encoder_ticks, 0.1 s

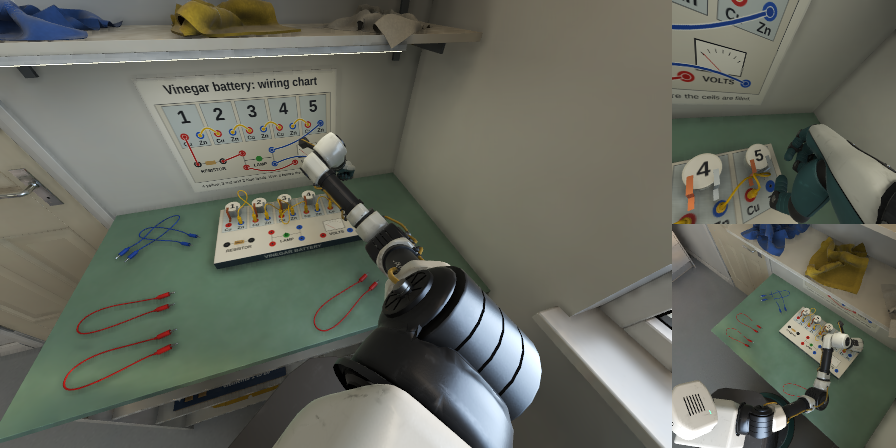R joints 28 42 82 6 -92 69, 485 -599 993, 13 2 -99, 19 -98 0, 11, tips 17 28 106, 17 66 108, 6 43 74, -10 40 66, -21 39 60. Torso joints 380. Base. Head -50 45. Camera 52 -69 1483, 44 -54 -72, -77 -64 1
2369,2526,2985,2120,1004,2832,11,17,28,106,17,66,108,6,43,74,-10,40,66,-21,39,60,380,0,0,2048,1473,2560

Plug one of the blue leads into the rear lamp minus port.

2371,2521,2987,2112,1001,2831,11,18,28,106,17,66,108,6,43,73,-10,40,66,-21,39,60,380,7,8,2061,1474,2560
